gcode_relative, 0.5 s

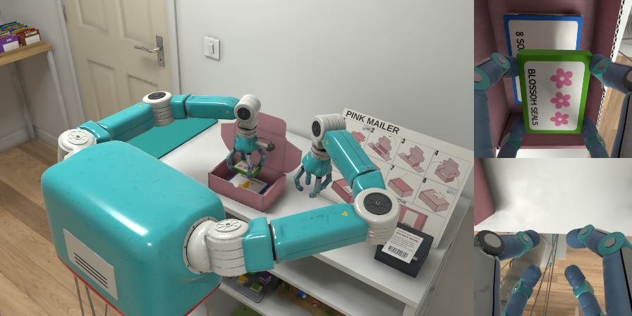R 464 -224 164, 0 14 -99, -69 -71 -10, 36, tips 0 -24 123, 25 0 123, 0 25 123, -25 0 123. L 488 31 106, -1 -1 -100, -62 -78 1, 76, tips 0 46 123, 43 0 123, 0 -44 123, -44 0 123. Base. Camera -468 -719 968, 64 53 -56, 64 -77 1

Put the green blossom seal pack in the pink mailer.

T2 G91 G1 X11.5 Y0.5 Z-15.5 A0.0 B-0.4 C-0.5 S61.0
